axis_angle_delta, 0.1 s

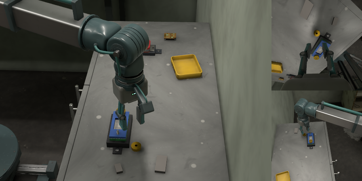R 725 -515 885, 0 0 -100, -93 -37 0, 35. Base. Camera 697 -1208 1566, 4 76 -64, 100 -8 -3

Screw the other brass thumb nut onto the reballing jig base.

position: 0.5 -1.4 -0.5; rotation: 0.00 0.00 1.00 13.0
base: 0.0 0.0 0.0
